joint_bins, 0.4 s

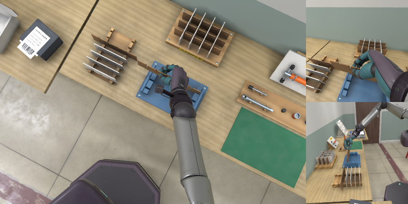R joints 24 66 56 94 -44 7 29, 584 284 161, -20 57 -80, 94 35 1, 0, tips 15 38 124, 24 53 125, 6 54 125, -10 40 62, -21 39 56. Torso joints 746. Camera 383 78 1389, 8 12 -99, 77 -64 -1

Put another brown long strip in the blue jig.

147 149 134 126 124 135 107 0 128 128 128 128 128 128 128 128 128 128 128 128 128 128 128 128
